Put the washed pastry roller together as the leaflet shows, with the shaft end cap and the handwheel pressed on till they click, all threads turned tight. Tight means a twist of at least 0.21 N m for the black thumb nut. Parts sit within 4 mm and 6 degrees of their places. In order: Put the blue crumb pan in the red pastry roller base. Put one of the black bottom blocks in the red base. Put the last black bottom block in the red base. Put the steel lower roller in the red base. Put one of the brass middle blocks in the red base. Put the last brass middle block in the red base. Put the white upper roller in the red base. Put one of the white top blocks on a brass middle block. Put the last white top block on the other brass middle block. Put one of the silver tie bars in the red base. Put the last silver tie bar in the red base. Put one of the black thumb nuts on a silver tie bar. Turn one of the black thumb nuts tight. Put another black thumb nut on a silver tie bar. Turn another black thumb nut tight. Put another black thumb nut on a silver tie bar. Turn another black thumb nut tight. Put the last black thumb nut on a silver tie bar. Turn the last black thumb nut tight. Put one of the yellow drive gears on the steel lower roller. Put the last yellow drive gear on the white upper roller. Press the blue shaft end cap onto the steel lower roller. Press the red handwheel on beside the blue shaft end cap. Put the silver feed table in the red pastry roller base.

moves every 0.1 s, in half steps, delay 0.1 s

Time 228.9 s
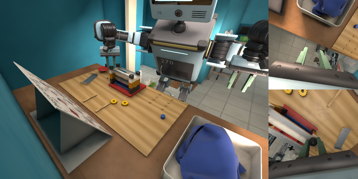C534 R468587430499600501400499495025e443547500 L609574353500600500414500551039e681545363

R501500498500604500500
R501500498500606500500e503490499
R501500498500606500500
R501500498500604500500
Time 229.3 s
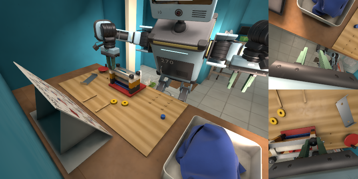C534 R468587430499600501434499575025e444545500 L609574353500600500414500551039e681545363

R501500498500604500500
R501500498500604500500
R501500498500606500500e502490501
R501500498500606500500
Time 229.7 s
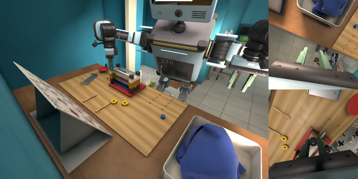C534 R468587430500600501508499600025e444544501 L609574353500600500414500551039e681545363

R501500498500604500500
R501500498500596500500
R501500498500560500500
R501500498500522500500
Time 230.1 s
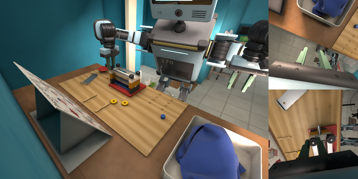C534 R468587430500600500569499573025e444544501 L609574353500600500414500551039e681545364

hold
hold
R501500498500456500510e501496498
R501500498499414502500
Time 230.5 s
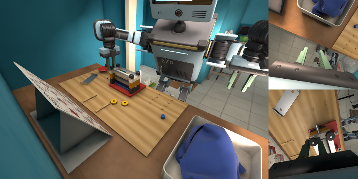C534 R468587430501600501573499569025e444544501 L609574353500600500414500551039e681545364

R501500498499402502500
R500500500500402500500
R500500500500402500500e500500500
R500500500500402500500
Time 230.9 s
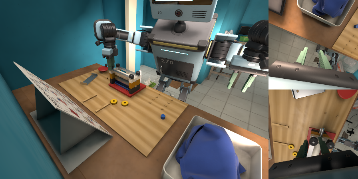C534 R468587429500600500516500599035e444545500 L609574353500600500414500551039e681545364

R500500500500400500500
R499500502500402500500
R500500500500402500500e500500500
R500500500500402500500
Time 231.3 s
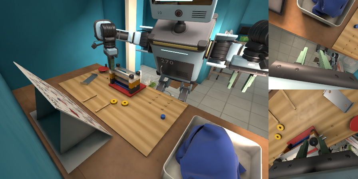C534 R468587429500600501437499578035e444546500 L609574353500600500414500551039e681545363

R500500500500402500500
R500500500500402500500
R500500500500402500500e499502502
R500500500500402500500
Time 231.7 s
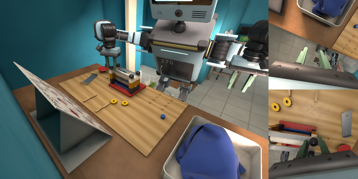C534 R468587429499600501401499513035e443547500 L609574353500600500414500551039e681545363

R500500500500402500500
R500502500500400500500
R500500500500400500500e500502500
R500500500500402500500
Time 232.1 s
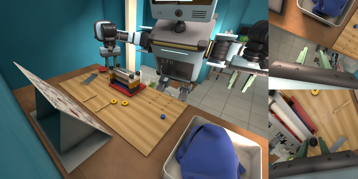C534 R468587429499600500419499441035e443548500 L609574353500600500414500551039e681545364

R500500500500402500500
R499500502500410500500e500502504
R500500500500444500500
R500500500500480500500
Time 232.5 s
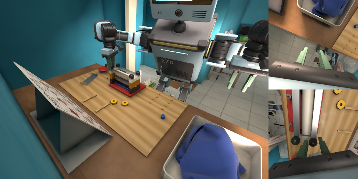C534 R468587430499600500474499403035e443548500 L609574353500600500414500551039e681545364

R500500500
hold
R500500500500502500480
R500500500500506500500
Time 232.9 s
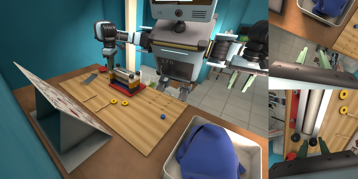C534 R468587430499600500478500403034e443548500 L609574353500600500414500551039e681545364

R500500500500518500500
R501500498500550500500
R501500498500582500500
R501500498500598500500e501490503
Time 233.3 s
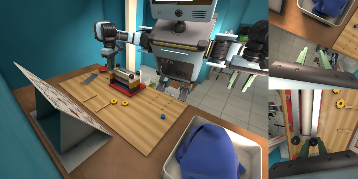C534 R468587430499600500444499417027e443548500 L609574353500600500414500551039e681545364

R501500498500602500500
R501500498500600500500
R501500498500600500500
R501500498500600500500
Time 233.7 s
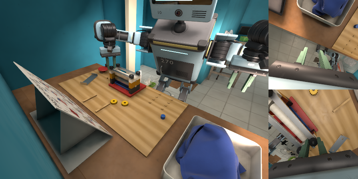C534 R468587430499600501402499479027e443547500 L609574353500600500414500551039e681545364

R501500498500600500500e502490501
R503500499500600500500
R503500499500598500500
R503500499500590500500
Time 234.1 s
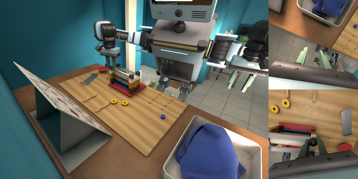C534 R468587430499600501415499552027e443546500 L609574353500600500414500551039e681545363

R503500499500578500500
R501500498500562500500
R501500498500548500500e502490501
R503500499500536500500
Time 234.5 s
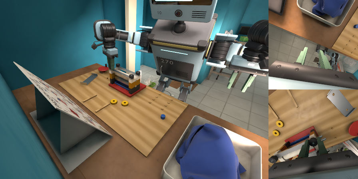C534 R468587430500600501446499584027e444546500 L609574353500600500414500551039e681545363

R503500499500526500500
R503500499500514500500
hold
hold
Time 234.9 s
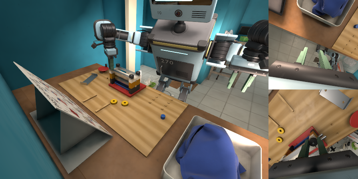C534 R468587430500600501461499592027e444545501 L609574353500600500414500551039e681545363

R501500498500532500500
R501500498500562500500
R501500498500556500500
R501500498500540500500
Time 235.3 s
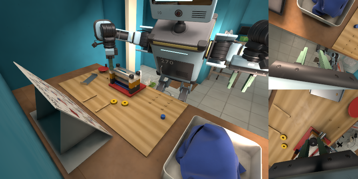C534 R468587430500600501492499600027e444545501 L609574353500600500414500551039e681545363

R501500498500522500500
hold
hold
R501500498500502500527
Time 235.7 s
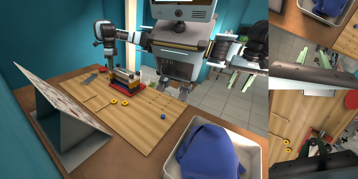C534 R468587430500600501501499600027e444545501 L609574353500600500414500551039e681545363

hold
hold
R500500500
R500498500
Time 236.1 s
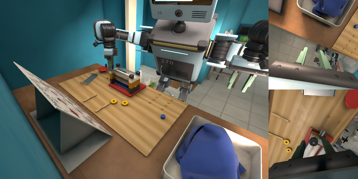C534 R468587429500600501502499600054e444545500 L609574353500600500414500551039e681545363

R500492500
R500482500500498500500
R503466497501494498500
R507456490502488494500
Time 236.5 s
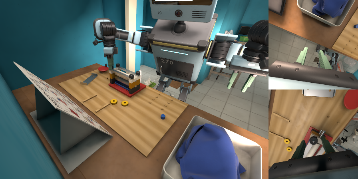C534 R468583429501600501500499600054e444544500 L609574353500600500414500551039e681545363

R515460471504480491500
R523476453506472487500e507478438
R534504432509466484500e509488419
R541528415508464482500e514500402
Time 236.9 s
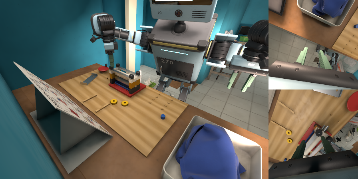C534 R473578419509599506479496598054e445540487 L609574353500600499414501551039e681545363

R543544405509462480500
R544548404508462482500
R545550402506462481500
R544550404506462481500
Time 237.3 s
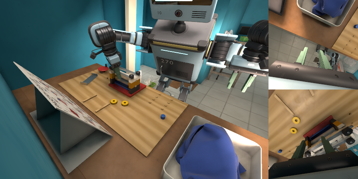C534 R483588398521596518451494587054e452544462 L609574353500600499414501551039e681545363

R540556413505462483500
R535560426505466485500
R525558448506472487500
R514552467504480491500
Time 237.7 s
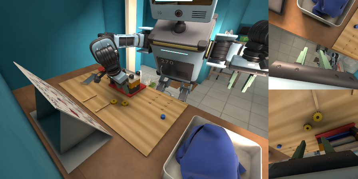C534 R490600382527592529430498571054e464552441 L609574353500600500414501551039e681545363

R506538485501488494500
R502524496499494497500
R498512499
hold
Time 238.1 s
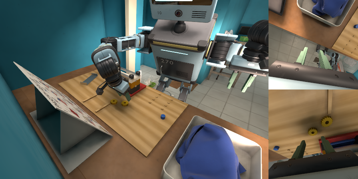C534 R491606380528591532426500567054e467556439 L609574353500600500414500551039e681545363

hold
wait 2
R499508502
R498516504
R498528504
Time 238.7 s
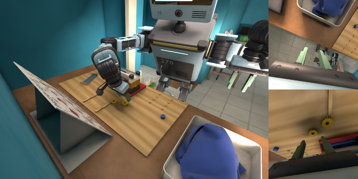C534 R491608380528591531426499567054e466557439 L609574353500600500414500551039e681545363

R499536502501498498500
R499536502
R500530500
R500520500
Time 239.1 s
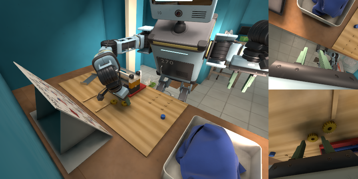C534 R491615380528590532425500566054e466561439 L609574353500600500414500551039e681545363

R500510500
R500504500
hold
hold
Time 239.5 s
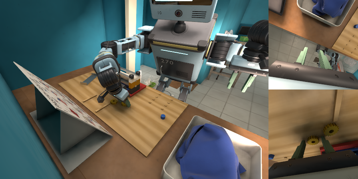C534 R491617380528590532425500566054e466562439 L609574353500600500414500551039e681545363

hold
R498500499500500500466
hold
hold
hold
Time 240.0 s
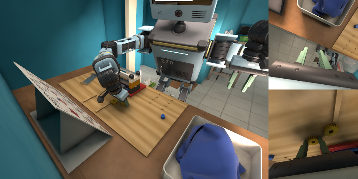C534 R491617380528590532425500566035e466562439 L609574353500600500414500551039e681545363

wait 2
R502494501
R502488501
R498470499496498500500
R499450497489494500500
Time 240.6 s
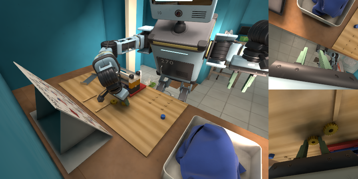C534 R491615380528591532425500566035e466560439 L609574353500600500414500551039e681545363

R497432503483488499500
R492420514477482499500e468456538
R480420531470478498500e453458563
R472428549464474497500e441466590
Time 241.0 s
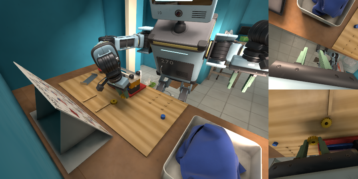C534 R490601381526594523420508559035e461553444 L609574353500600500414500551039e681545364

R464438567462474497500e438482608
R459446580462474497500e441492625
R455452587465472496500
R455452589465472496500
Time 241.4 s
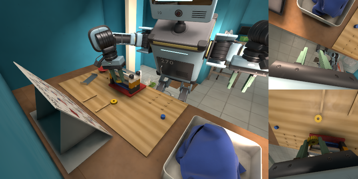C534 R481586398525597497409524534035e446549475 L609574353500600500414500551039e681545364

R455452589462474497500
R456452590462474497500
R456452590464472497500
R457452588464472497500
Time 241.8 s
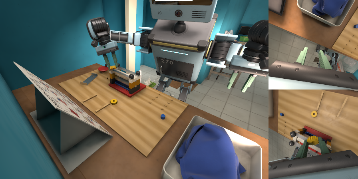C534 R472575418529592475405532506035e443552506 L609574353500600500414500551039e681545364

R457452588462472497500
R458452586462472497500
R461466579464472497500
R469492565464474497500
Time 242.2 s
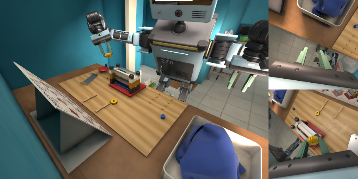C534 R463565437538582457408531477035e450554532 L609574353500600500414500551039e681545364

R480526546462474497500
R489560526461472498500
R497586512461472498500e529512548
R501602503461472498500
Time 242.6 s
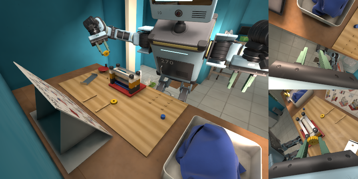C534 R459571446548569446415523453035e457556545 L609574353500600500414500551039e681545364

R503606497461474498500
R506604496466476498500
R511588496470478500500
R511566494476482500500
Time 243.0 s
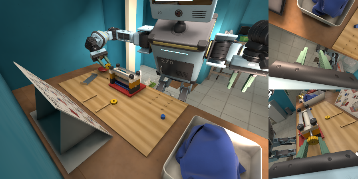C534 R460596446563549440428507431035e459558547 L609574353500600500414500551039e681545364

R510544491485490500500
R510522491493494501500
R507508494497498501500
hold
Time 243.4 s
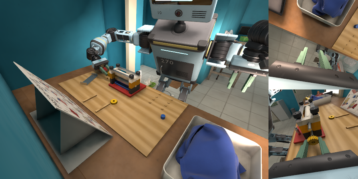C534 R463604444567543440433499425035e457559544 L609574353500600500414500551039e681545364

hold
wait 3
R503500499
R505500498500498500500
R506498496
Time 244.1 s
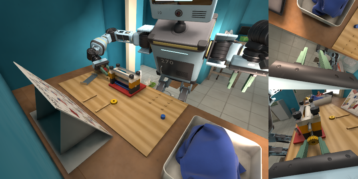C534 R463604444568543440434500425035e457559544 L609574353500600500414500551039e681545364

R507498494
R508500492
R508500492
R507500494
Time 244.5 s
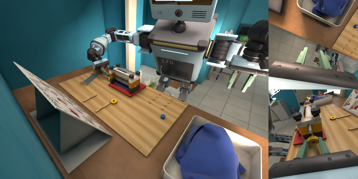C534 R465604442568543440434500425035e456559543 L609574353500600500414500551039e681545364

R507500494
R508500492
R508500492
R509500493
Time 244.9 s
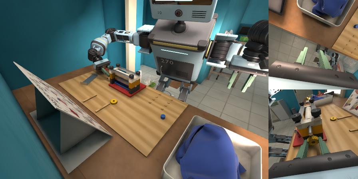C534 R467604441568543440434500425035e456559542 L609574353500600500414500551039e681545364

R509500493
R507500494
R507500494
R508500492
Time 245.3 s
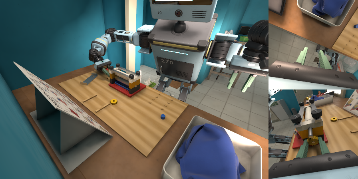C534 R468604439568543440434500425035e455559542 L609574353500600500414500551039e681545364

R508500492
R507500494
R507500494
hold
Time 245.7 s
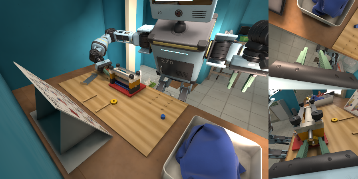C534 R470604438568543440434500425035e455559541 L609574353500600500414500551039e681545364

R503500499
hold
R500500500
hold
R500500500499500502519
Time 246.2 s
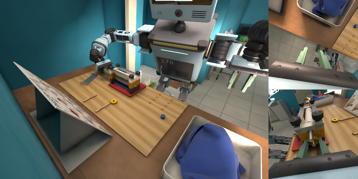C534 R470604438568543440434500425035e455559541 L609574353500600500414500551039e681545364

hold
R500500500500500500500
hold
R497498503
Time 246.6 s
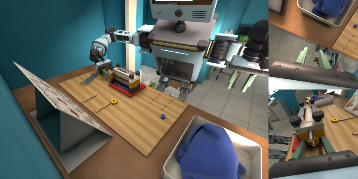C534 R470604438567543440434499425054e455559541 L609574353500600500414500551039e681545364

R491494507
R484482513501500503500
R479466519503498508500
R478444521508496517500
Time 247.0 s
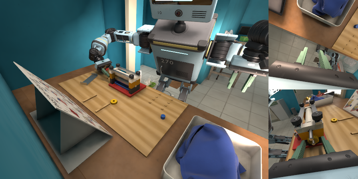C534 R468602439567544440434499425054e456559542 L609574353500600500414500551039e681545364

R480424520514492523500
R487410510517490531500
R494408493520490539500
R503424473523488543500
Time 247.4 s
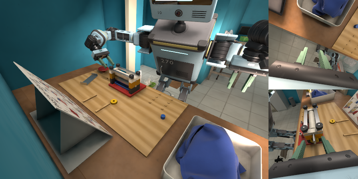C534 R464584443559564450439494421054e455556541 L609574353500600500414500551039e681545364

R511450450523488543500
R517478425521488542500e452476381 Le499500502
R523504403521488542500
R526518391523488543500
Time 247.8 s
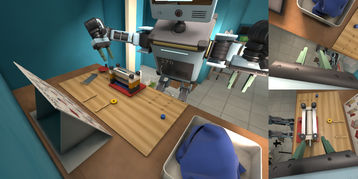C534 R466575430537587467449490414054e445552516 L609574353500600500414501551039e681545364

R530526386523488543500
R528526386522488545500
R527524387520488544500e528460335
R527530394521488542500e545462347
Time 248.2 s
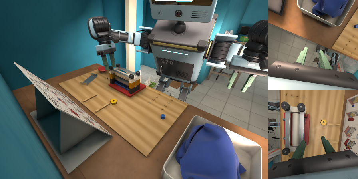C534 R472580405508599486461491409054e446544479 L609574353500600500414501551039e681544364

R522540405521488542500
R513556425521488542500
R507574449521488542500
R501584472519490537500
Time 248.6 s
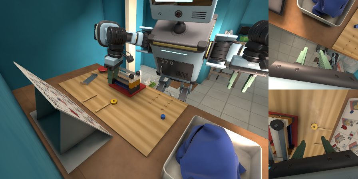C534 R475587387481598501470495405054e455541457 L609574353500600500414500551039e681545363

R498582490514492528500
R496566500510494517500
R497542503505496509500
R499522502
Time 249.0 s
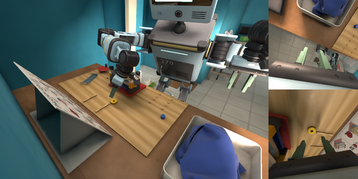C534 R475603383460591510476500403054e462546445 L609574353500600500414500551039e681545363

hold
hold
hold
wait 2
R499508502
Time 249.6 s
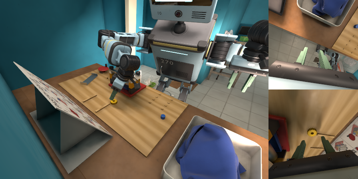C534 R475606384459590510477500403054e462547445 L609574353500600500414500551039e681545363

R499518502
R499530502
R500536500
R500534500
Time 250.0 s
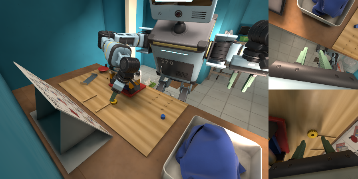C534 R475611384459590510477501403054e462550445 L609574353500600500414500551039e681545363

R500528500
R500520500
R500512500
hold
